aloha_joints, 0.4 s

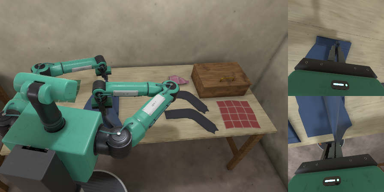R joints 88 31 -83 137 -86 96 -89, 344 -81 227, -1 0 -100, 27 -96 0, 2. L joints 84 14 -94 66 -105 73 -108, 759 41 118, 26 -2 -96, 28 -96 9, 7. Torso joints 631. Base. Camera -328 -397 1169, 67 8 -74, 16 -99 3
[1.471, 0.244, -1.644, 1.161, -1.837, 1.269, -1.877, 0.07, 1.537, 0.537, -1.446, 2.392, -1.510, 1.668, -1.556, 0.02, 0.631, 0.000, 0.000, 0.000]

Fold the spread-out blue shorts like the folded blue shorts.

[1.471, 0.244, -1.644, 1.161, -1.837, 1.269, -1.877, 0.07, 1.538, 0.536, -1.446, 2.392, -1.509, 1.669, -1.554, 0.00, 0.631, 0.000, 0.001, 0.000]
